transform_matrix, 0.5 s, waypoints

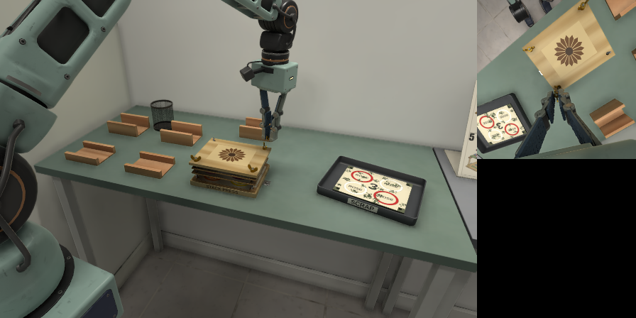R 635 -122 119, 0 0 -100, 25 97 0, 11. Base. Camera -83 -358 478, 79 36 -51, 42 -91 1
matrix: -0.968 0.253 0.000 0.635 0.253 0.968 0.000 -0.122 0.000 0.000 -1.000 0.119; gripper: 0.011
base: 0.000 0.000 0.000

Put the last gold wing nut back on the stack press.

matrix: -0.985 -0.174 -0.002 0.620 -0.174 0.985 0.002 -0.008 0.002 0.002 -1.000 0.120; gripper: 0.000
